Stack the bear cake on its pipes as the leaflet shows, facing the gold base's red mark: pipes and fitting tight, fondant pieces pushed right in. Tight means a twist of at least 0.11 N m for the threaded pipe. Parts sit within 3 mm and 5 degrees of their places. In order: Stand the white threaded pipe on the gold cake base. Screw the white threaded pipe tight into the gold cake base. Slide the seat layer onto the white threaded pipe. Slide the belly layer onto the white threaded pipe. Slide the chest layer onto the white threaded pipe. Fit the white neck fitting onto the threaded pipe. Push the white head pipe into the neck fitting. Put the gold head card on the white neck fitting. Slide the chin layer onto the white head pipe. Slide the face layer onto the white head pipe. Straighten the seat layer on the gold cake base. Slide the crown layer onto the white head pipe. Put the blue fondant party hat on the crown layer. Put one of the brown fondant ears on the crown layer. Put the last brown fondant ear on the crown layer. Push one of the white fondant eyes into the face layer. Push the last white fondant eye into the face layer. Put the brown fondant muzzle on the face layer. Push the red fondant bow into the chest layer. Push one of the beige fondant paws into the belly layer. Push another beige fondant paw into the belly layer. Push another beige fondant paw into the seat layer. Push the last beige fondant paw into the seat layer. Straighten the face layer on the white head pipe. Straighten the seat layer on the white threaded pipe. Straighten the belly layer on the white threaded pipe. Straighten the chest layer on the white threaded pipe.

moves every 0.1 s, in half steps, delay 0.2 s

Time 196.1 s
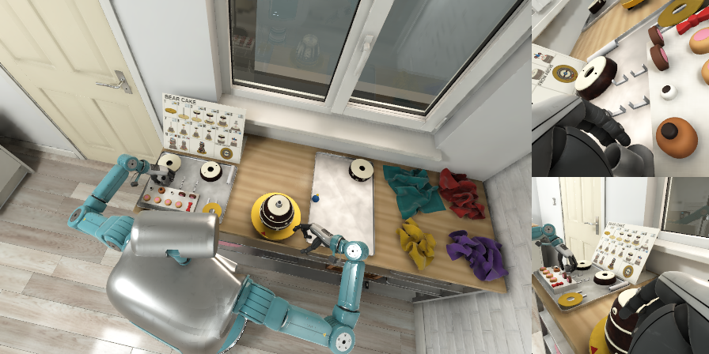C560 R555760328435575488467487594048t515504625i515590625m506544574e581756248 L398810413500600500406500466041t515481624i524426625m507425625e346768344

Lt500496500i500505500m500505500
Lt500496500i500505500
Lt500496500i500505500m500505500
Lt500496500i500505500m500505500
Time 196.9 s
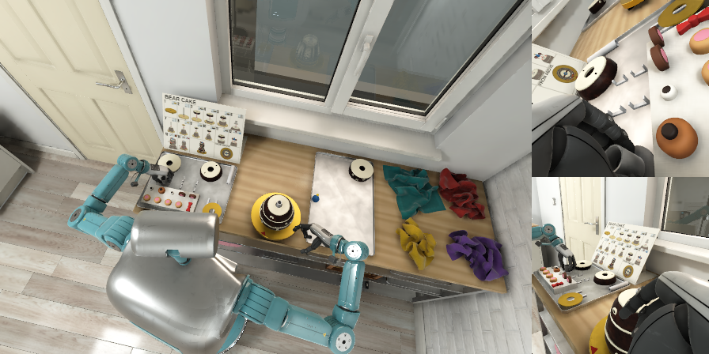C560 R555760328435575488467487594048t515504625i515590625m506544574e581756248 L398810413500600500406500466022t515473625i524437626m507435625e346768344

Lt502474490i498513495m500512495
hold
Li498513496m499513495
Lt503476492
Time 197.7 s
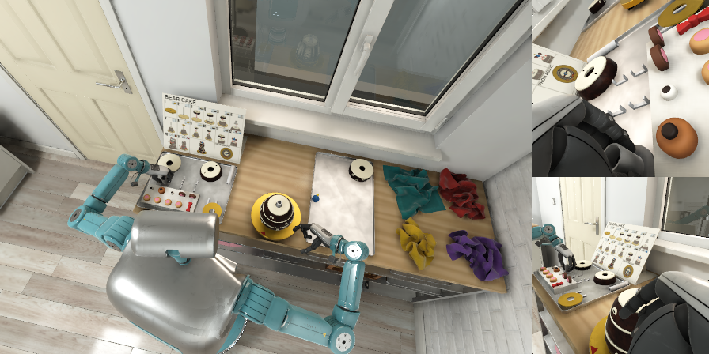C560 R555760328435575488467487594048t515504625i515590625m506544574e581756248 L398810413500600500406500466019t515470624i525438625m506436625e346768344

L500474500
L503464499
L517450495
L536436489500502500500
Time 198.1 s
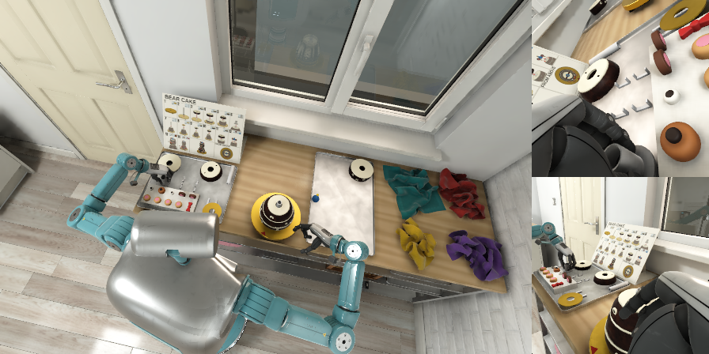C560 R555760328435575488467487594048t515504625i515590625m506544574e581756248 L398807413500600500406500466019t515470624i525438625m506436625e345767344

L564428482500504500500
L585426475498506499500
L593432472499506497500
L596438470499506497500
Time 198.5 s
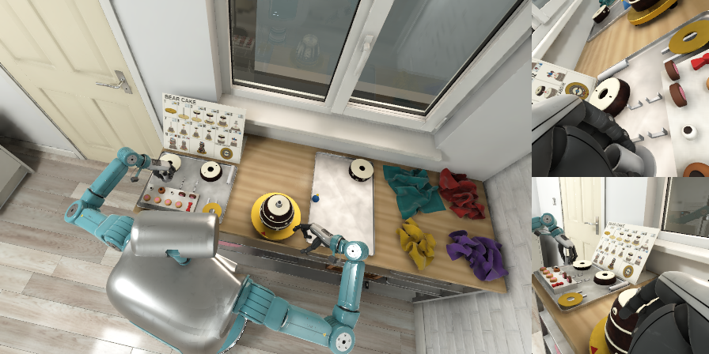C560 R555760328435575488467487594048t515504625i515590625m506544574e581756248 L408792411499600500405499468019t515470624i525438625m506436625e345761351

L603442469499508497500e547502566
L609444469499508497500e569516574
L616448467501508498500e589522577
L618448468501508498500
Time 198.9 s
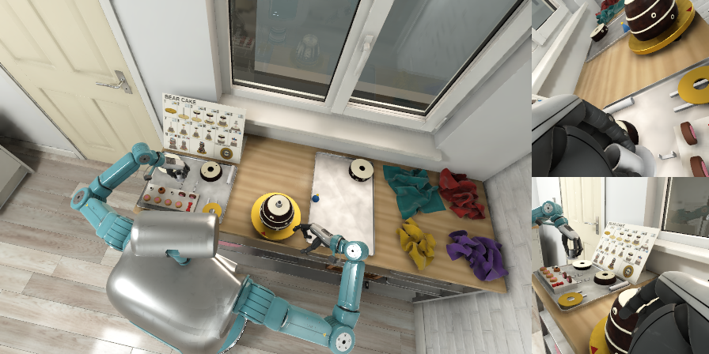C560 R555760328436576488467487594048t515504625i515590625m506544574e581756249 L426781405500600500404500472019t515470624i525438625m506436625e350759361

L614452466499508497500t504475491i497513495
L611460468499508497500
L613464468501508498500
L617466465501508498500
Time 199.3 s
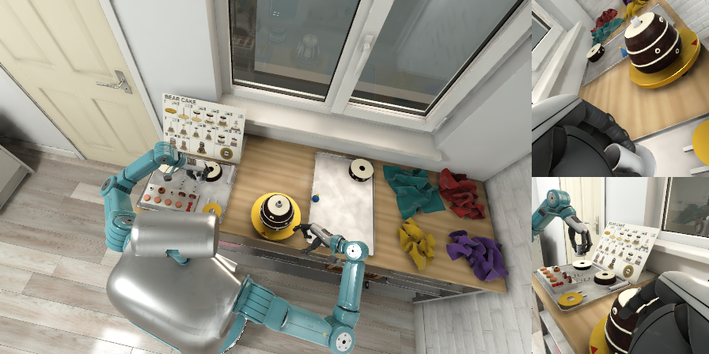C560 R555760328436576488467487594048t515504625i515590625m506544574e581756249 L451770398500600499403500478019t515470624i524438625m506436625e371762377

L619470464501508498500
L619474464499508497500
L614480466499508497500
L609486469501508498500
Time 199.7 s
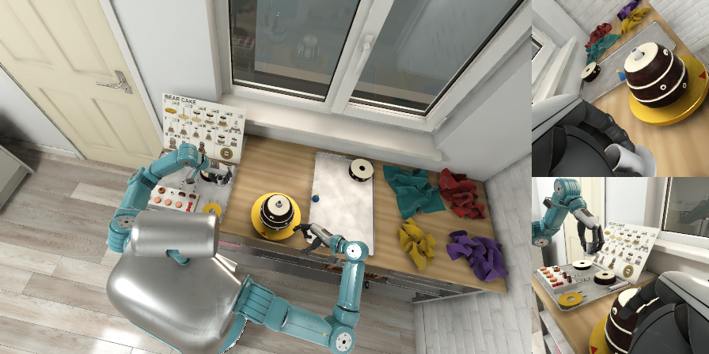C560 R555760328436576488467487594048t515504625i515590625m506544574e581756249 L476763390500600499401500484019t516471624i524438625m506436625e396760387

L611492468501508498500
L618494466499508497500e592466492
L621500465499508497500e588462487
L618506468501508498500
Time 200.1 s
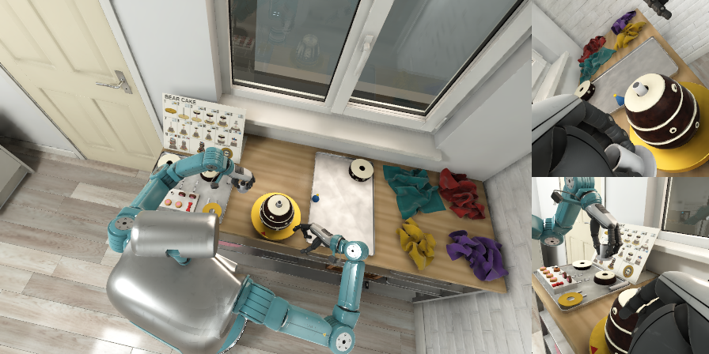C560 R555760328436576488467487594048t515504625i515590625m506544574e581756249 L500759383500600499401500490019t516471624i524437625m506436625e419755387

L609514469501508498500
L597520471499506496500e564472476
L573520479499504496500e538466488
L548514490499502497500e524472494
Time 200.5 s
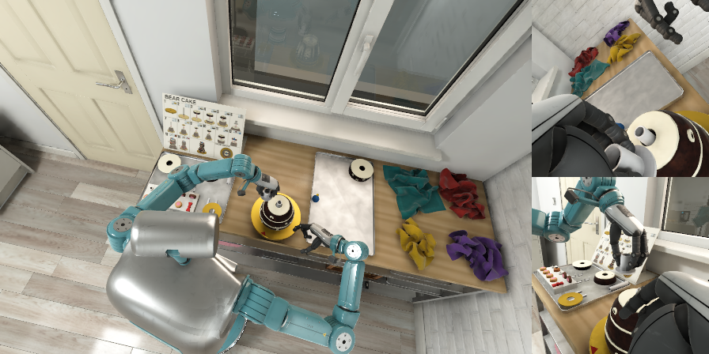C560 R555760328436576488467487594048t515504625i515590625m506544574e581756248 L525760375500600499400500496019t516471624i524437625m506436625e439748383

L523508495499502497500e510486497
hold
L499500502
L499500502
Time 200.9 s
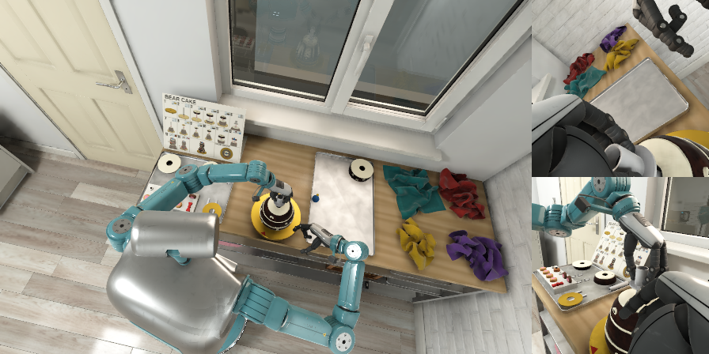C560 R555760328435575488467487594048t515504625i515590625m506544574e581756249 L537764372501600498400501498019t516471624i524438625m506436625e446742380

hold
L499504502
L500510500e497496503
L500512500e495490507
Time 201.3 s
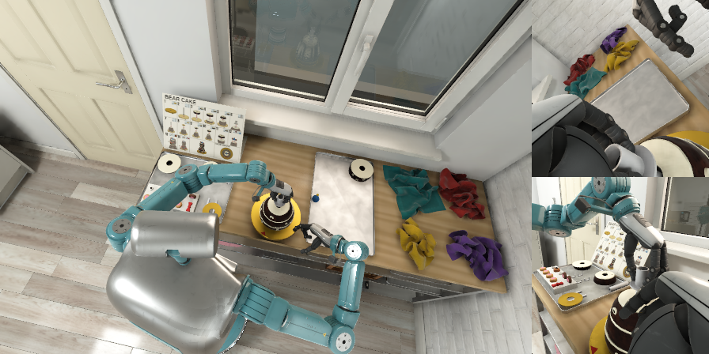C560 R555760328435575488467487594048t515504625i515590625m506544574e581756248 L537764372502600498400502498019t516471624i524438625m506436625e445742381

L500512500e495490507
L500512500e496494505
L500510500500500500500e497494503
L500512500e497494503
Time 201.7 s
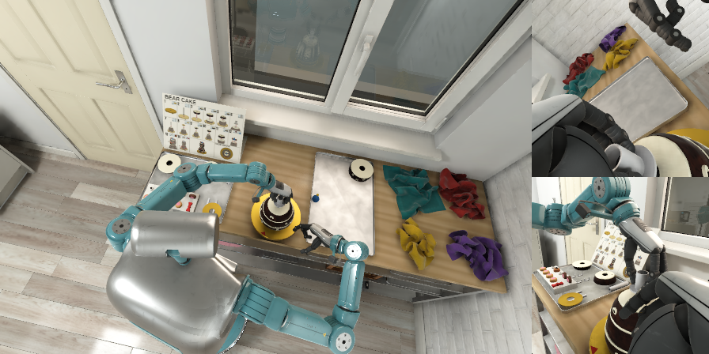C560 R555760328435575488467487594048t515504625i515590625m506544574e581756248 L537766372501600498400501498019t516471624i524438625m506436625e444741382

L500512500e499494504
L499512502
L499510502
L500512500
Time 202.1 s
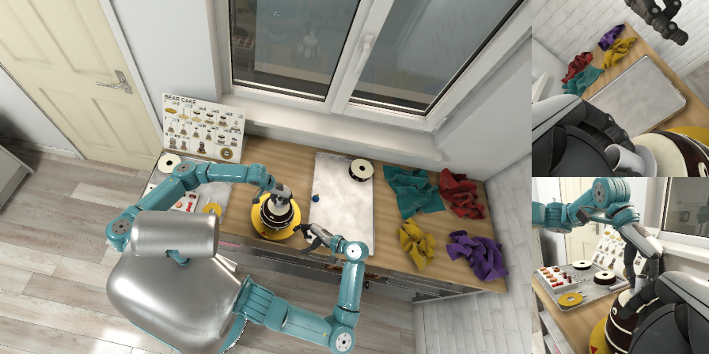C560 R555760328435575488467487594048t515504625i515590625m506544574e580756248 L537769372501600498400501498019t516471624i524437625m506436625e443740382

L500512500
hold
hold
L499502502
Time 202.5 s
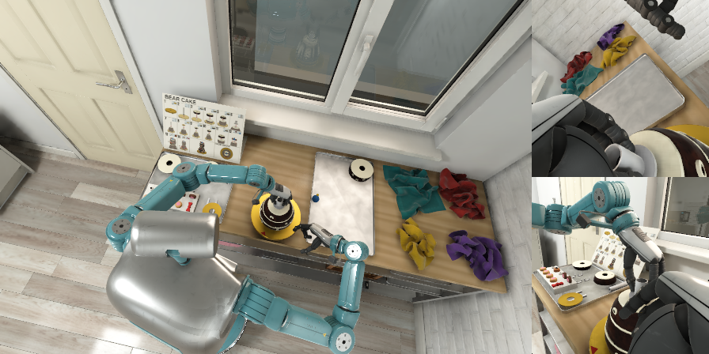C560 R555760328435575488467487594048t515504625i515590625m506544574e581756248 L537771372501600498400501498019t516471624i524437625m506437625e443741382

hold
hold
L500506500
L500510500
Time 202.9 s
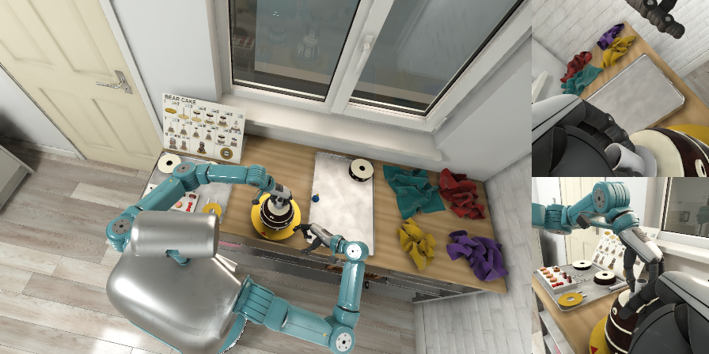C560 R555760328435575488467487594048t515504625i515590625m506544574e581756248 L537771372501600498400501498019t516471624i524437625m506437625e443741382

L499514502t501475491m500511495
L499520502
L499524502
L499526502
